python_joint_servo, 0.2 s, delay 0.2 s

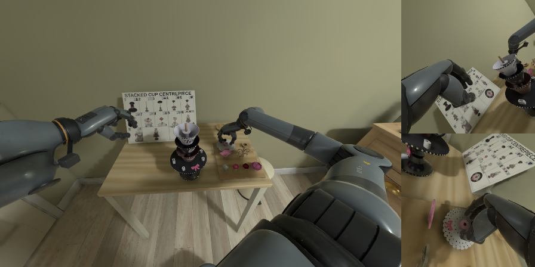R joints -7 78 3 100 95 -55 -28, 510 -486 792, 0 1 -100, 87 49 0, 37, tips 16 20 123, 26 74 125, 6 74 125, -13 40 66. L joints 79 71 -73 126 52 -15 44, 542 -49 1040, 29 -51 -81, -39 71 -58, 19, tips 17 -29 123, 25 -65 124, 6 -65 124, -13 -40 67. Torso joints 536. Base. Head -34 39. Camera 122 -48 1303, 65 -44 -62, -56 -83 0
right.servo_j([-0.127, 1.366, 0.057, 1.748, 1.650, -0.952, -0.481])
right.gripper.move(0.037)
right.move_thumb(0.016, 0.020, 0.123)
right.move_index(0.026, 0.074, 0.125)
right.move_middle(0.006, 0.074, 0.125)
right.move_ring(-0.013, 0.040, 0.066)
left.servo_j([1.371, 1.241, -1.276, 2.208, 0.905, -0.268, 0.775])
left.gripper.move(0.019)
left.move_thumb(0.017, -0.029, 0.123)
left.move_index(0.025, -0.065, 0.124)
left.move_middle(0.006, -0.065, 0.124)
left.move_ring(-0.013, -0.040, 0.067)
torso.move(0.536)
base.move(0.000, 0.000, 0.000)
head.move(-0.592, 0.673)

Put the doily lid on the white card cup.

right.servo_j([-0.123, 1.358, 0.044, 1.743, 1.640, -0.944, -0.486])
